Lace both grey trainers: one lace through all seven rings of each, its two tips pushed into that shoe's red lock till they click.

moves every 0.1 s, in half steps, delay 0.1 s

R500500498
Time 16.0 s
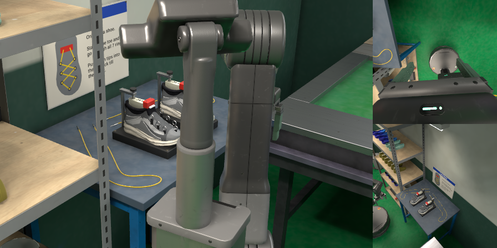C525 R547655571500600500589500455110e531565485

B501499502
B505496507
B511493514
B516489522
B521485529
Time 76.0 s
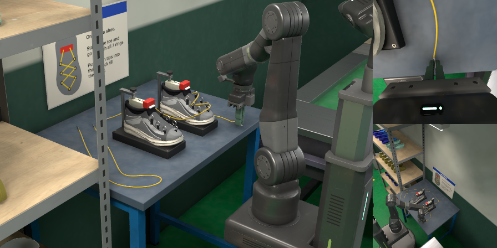C525 R553709697499600501557500582004e571594625

hold
R498500500500500500510
hold
hold
hold
R496498504
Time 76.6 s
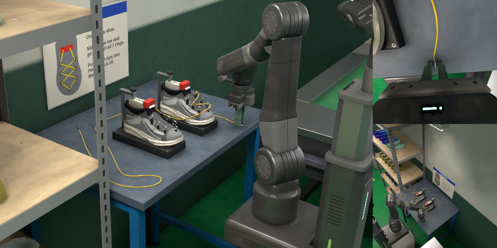C525 R553709697500600500557500582014e571594626

R487498509
R483502510
R483504510
R487504507
R494502503500500500500
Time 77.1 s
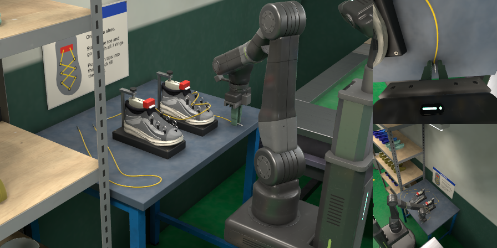C525 R549709699500600500557500582014e569594628

hold
hold
hold
R500502500500500500486
hold
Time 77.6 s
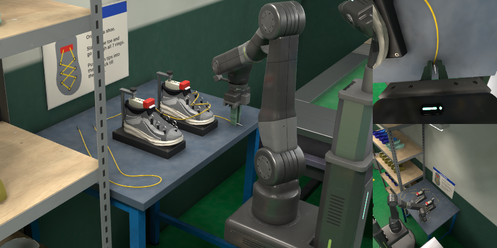C525 R549709699500600500556500583014e569594629

hold
hold
hold
R496490502502494504500
R489472507503486508500
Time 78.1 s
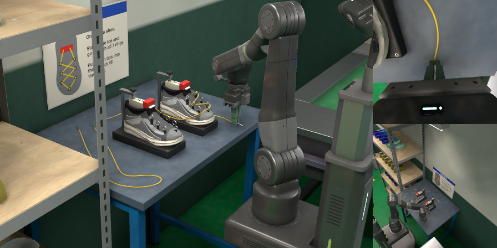C525 R549709699500600500556500583004e568594629

R481446510507474515500
R472424513510464523500
R460410514513462533500
R448404513515464546500
R437406506518470560500
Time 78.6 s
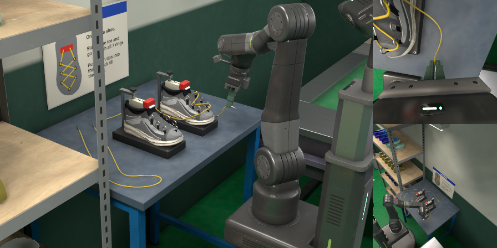C525 R541691703477597505531502595004e574593620

R430408499519480572500
R426414492518488580500
R425418490517496584500
R427422488515500586500
R433424487514500584500
